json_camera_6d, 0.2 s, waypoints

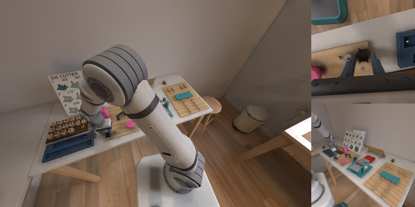R -307 186 654, 0 66 75, -98 17 -15, 35. Base. Camera 657, 0 -66 -75
{"arm": {"position": [-0.307, 0.186, 0.654], "rotation": [0.222, 0.729, -0.648, -0.975, 0.167, -0.146], "gripper": 0.035}, "base": [0.000, 0.000, 0.000]}

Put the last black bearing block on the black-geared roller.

{"arm": {"position": [-0.307, 0.190, 0.657], "rotation": [0.222, 0.729, -0.647, -0.975, 0.167, -0.147], "gripper": 0.035}, "base": [0.000, 0.000, 0.000]}
